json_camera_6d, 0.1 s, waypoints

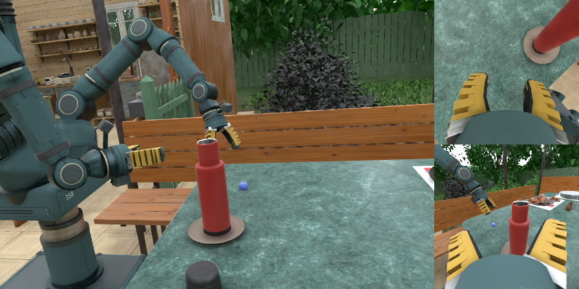R -158 19 840, 79 -21 58, 60 4 -80, 87. L 23 11 1106, 33 93 -19, -88 22 -43, 57. Camera 496, -10 -95 -28
{"right": {"position": [-0.158, 0.019, 0.840], "rotation": [-0.143, -0.977, -0.159, 0.598, 0.043, -0.800], "gripper": 0.087}, "left": {"position": [0.023, 0.011, 1.106], "rotation": [0.354, -0.302, -0.885, -0.877, 0.222, -0.426], "gripper": 0.057}}

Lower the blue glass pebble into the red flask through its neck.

{"right": {"position": [-0.135, 0.069, 0.851], "rotation": [-0.134, -0.977, -0.163, 0.593, 0.053, -0.803], "gripper": 0.087}, "left": {"position": [0.040, 0.030, 1.159], "rotation": [0.363, -0.304, -0.881, -0.872, 0.224, -0.436], "gripper": 0.056}}
